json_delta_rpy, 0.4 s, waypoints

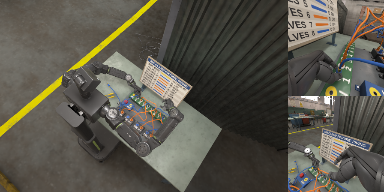R 370 -423 435, -14 55 -82, 97 26 0, 14, tips 13 21 104, 13 58 105, 5 36 63, -8 34 55, -18 33 50. L 446 -166 67, -58 -48 -66, -64 77 1, 3, tips 13 -28 104, 13 -49 105, 6 -38 53, -9 -36 47, -18 -35 43. Base. Camera -182 -540 1652, 38 19 -90, 62 -78 10

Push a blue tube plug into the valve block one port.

{"right": {"position": {"x": -0.2, "y": 0.1, "z": -0.2}, "rotation": {"roll": -0.1, "pitch": 0.0, "yaw": 0.0}, "thumb": {"thumb_x": 0.1, "thumb_y": 0.0, "thumb_z": 0.0}, "index": {"index_x": 0.1, "index_y": 0.1, "index_z": 0.1}, "middle": {"middle_x": 0.0, "middle_y": 0.1, "middle_z": 0.2}, "ring": {"ring_x": 0.0, "ring_y": 0.1, "ring_z": 0.1}, "little": {"little_x": 0.2, "little_y": 0.0, "little_z": 0.0}}, "left": {"position": {"x": 5.7, "y": 4.9, "z": 6.9}, "rotation": {"roll": -0.3, "pitch": -0.3, "yaw": 0.2}, "grip": 0.07, "thumb": {"thumb_x": 0.0, "thumb_y": 1.5, "thumb_z": 0.2}, "index": {"index_x": -0.4, "index_y": -1.6, "index_z": 0.3}, "middle": {"middle_x": 0.0, "middle_y": 0.0, "middle_z": -0.1}, "ring": {"ring_x": -0.3, "ring_y": 0.6, "ring_z": -0.1}, "little": {"little_x": 0.3, "little_y": 0.0, "little_z": -0.1}}, "base": {"forward": 0.6, "left": 0.2, "turn_left": 0.0}}
